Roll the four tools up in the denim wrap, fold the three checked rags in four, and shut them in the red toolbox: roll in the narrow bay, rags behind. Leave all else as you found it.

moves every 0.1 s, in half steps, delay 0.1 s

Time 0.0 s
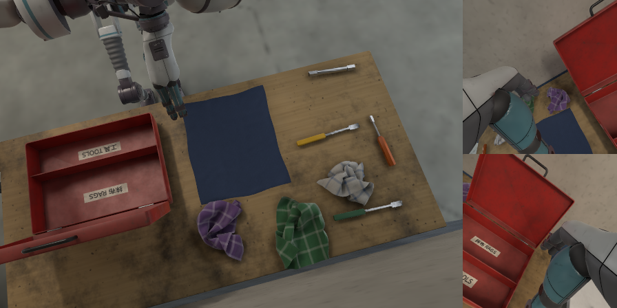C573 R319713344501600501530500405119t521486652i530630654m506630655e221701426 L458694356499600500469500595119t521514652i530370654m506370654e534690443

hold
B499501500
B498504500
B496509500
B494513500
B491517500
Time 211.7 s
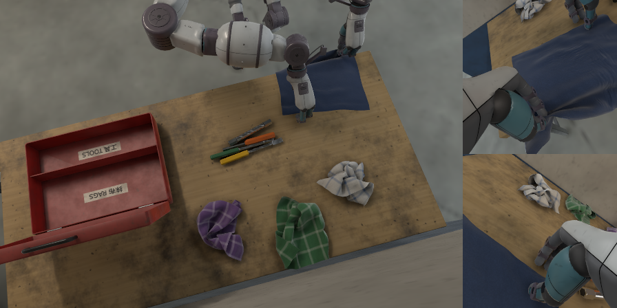C573 R558798390499600503520503402035t522530653i530586655m506586654e438739436 L601795451490598519476479595000t522446650i530430654m506436652e685759542

R500502500
R500504500
R500504500
R500504500
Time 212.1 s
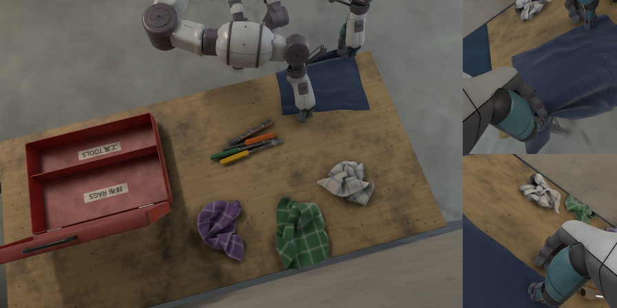C573 R558798390499600503520503402035t522530653i530586655m506586654e438739436 L601795451490598519476479595000t522446650i530430654m506436652e685759542

hold
R500502500
hold
hold
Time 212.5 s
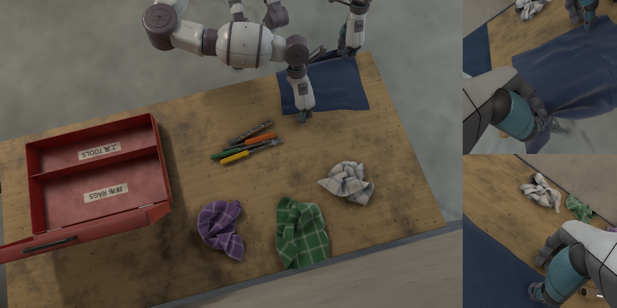C573 R558799390499600503520503402035t522530653i530586655m506586654e438739436 L601795451490598519476479595000t522446650i530430654m506436652e685759542

hold
hold
R500502500
hold
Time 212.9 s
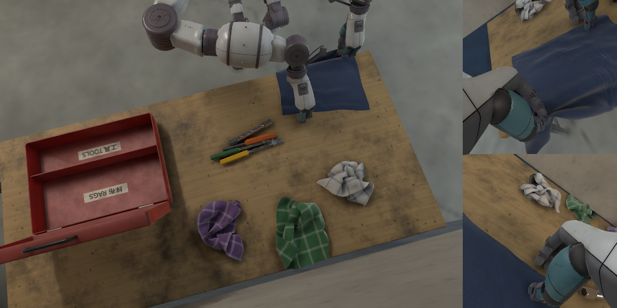C573 R558799390499600503520503402035t522530653i530586655m506586654e438739436 L601795451490598519476479595000t522446650i530430654m506436652e685759542

R500504500
R500504500
hold
R500504500
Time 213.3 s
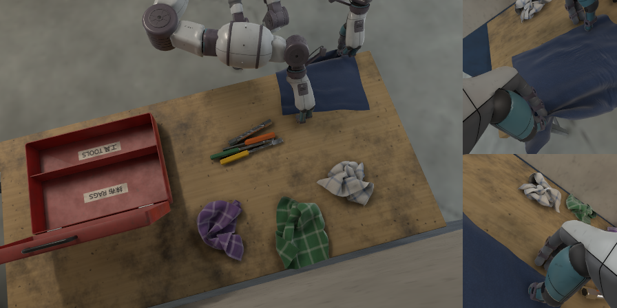C573 R558799390500600503520503402035t522530653i530586654m506586654e438740436 L601795451490598519476479595000t522446650i530430654m506436652e685759542

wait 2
Lt503481492i499518493m501504498
Lt501496498i499506497m500495501
Lt500515502i500491500m500484502
Lt499524503i500485500m500485501
Lt500526503i500483500m500483501
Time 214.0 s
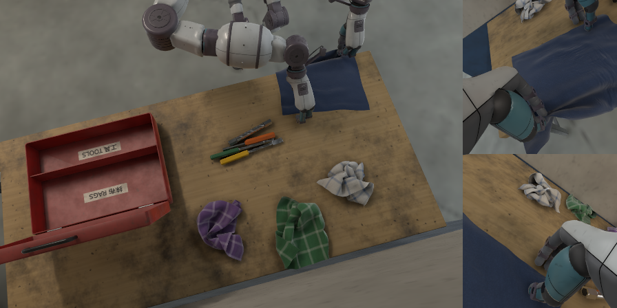C573 R559799389500600503520503402035t522530653i530585654m506586654e438740436 L601795451490598519476479595000t521448650i530429654m506430653e685759542

Lt500514502i500491501m500491501
Ri500501501 Lt500504500i500498500
hold
hold
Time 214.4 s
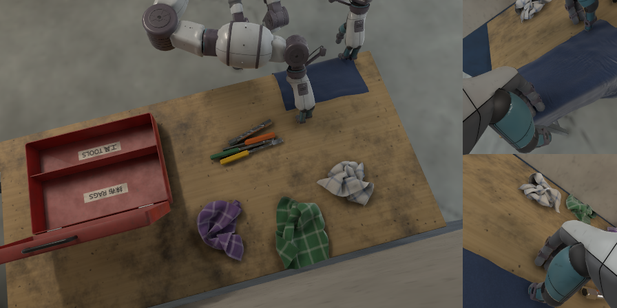C573 R559799389500600503520503402035t522530653i530585654m506586654e438740436 L601795451490598519476479595037t521471654i530414655m506414655e685759542

hold
hold
L500498500
Ri500502500 L501496498
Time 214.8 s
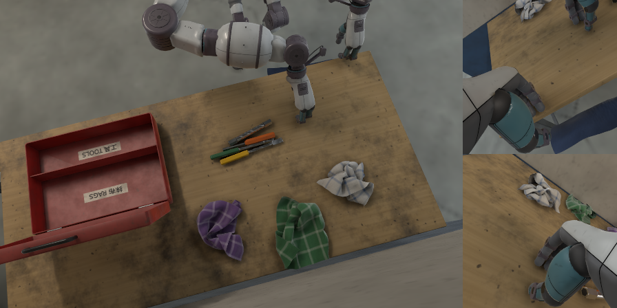C573 R559799389500600503520503402035t522530653i530585655m506586654e438740436 L601795451490598519476479595035t521470653i530415654m506414655e685759542

L501494498
L502490494
L502478489
Ri501502500 L505466486
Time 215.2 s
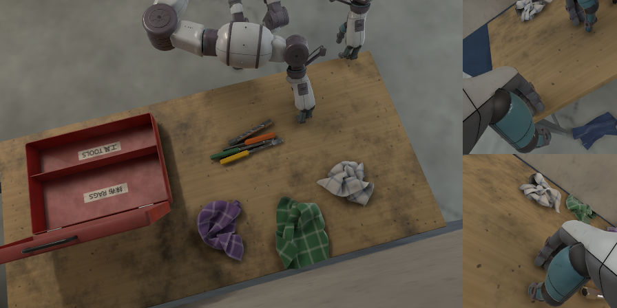C573 R559799390500600503520503402035t521530653i530585655m506586654e438740436 L601794451490598519476479595035t521470653i530415654m506414655e685759541

L504460483
L505462479e496478481
L506468470498500499500
L507476459497502498500
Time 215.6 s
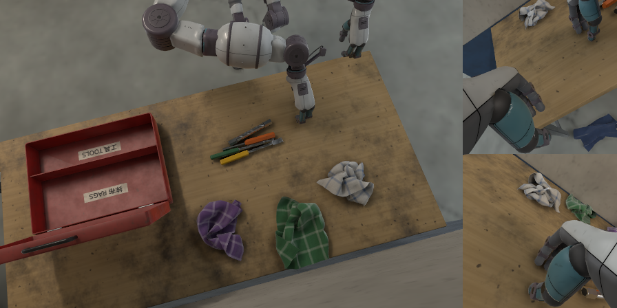C573 R558799390500600503520503402035t521530653i530586654m506586654e438740436 L602787447490598519476479595035t521470653i530415654m506414655e684756538

L508492442495502497500
Ri500501500 L508502428493502495500
L509508421492504494500
L510510419489504495500e481504465
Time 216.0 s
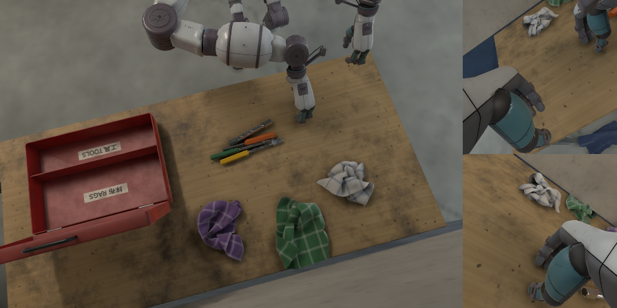C573 R558799390500600503520503402036t522530653i530586654m506586654e438740436 L604784436492598516476482596035t521470653i530415654m506414655e681755532

Ri499501501 L510510419489502495500e481502465
L509508421489502495500e479504464
L509510421489504495500e478508465
R500504500 L509512421489504495500e480508469
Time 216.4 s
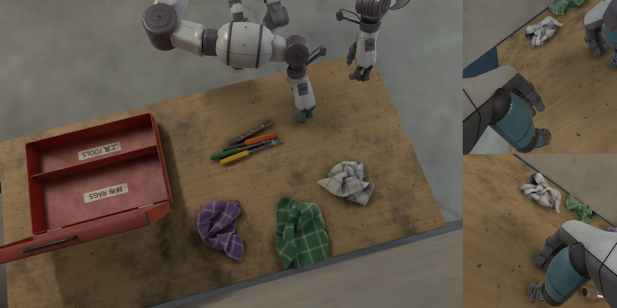C573 R559799390500600503520503402035t521530653i530586655m506586654e438740436 L606785420496599511478489597035t521470653i530415654m506414655e677756524

L511512425491502496500e480506469
L509516438492502497500
L506522456
L505530472497500498500
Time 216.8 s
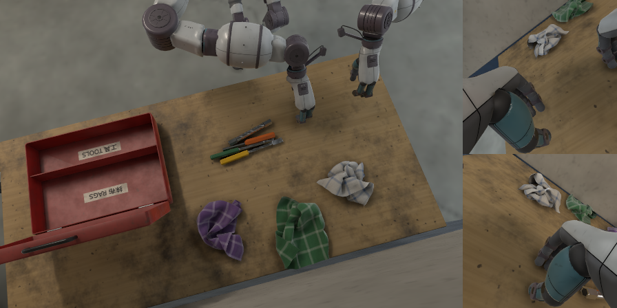C573 R559799390500600503520503402035t521530653i529585655m506586654e438740436 L608788405499600505480494598035t521470653i530415654m506414655e673757517

Ri501502500 L505532482497500498500
L503534485
L503532485
L505528486
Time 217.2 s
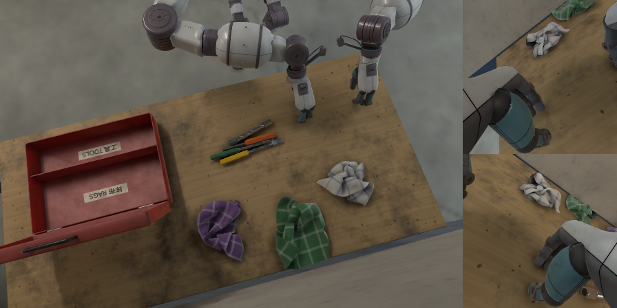C573 R559799390500600503520503402036t521530653i530586655m506586654e438740436 L609794400500600504480496598035t521470653i530415654m506414655e671760516

L504522491
L503514495
L501506498
hold
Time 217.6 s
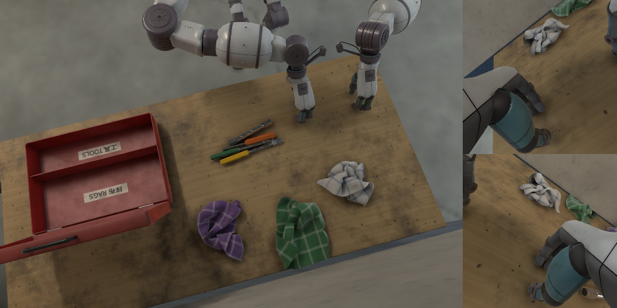C573 R558799390500600503520503402036t521530653i530586654m506586654e438740436 L610799398500600504480496598035t521470653i530415654m506414655e670762515

hold
L501502498
Ri500501500 L501504498
L500504500
L500504500
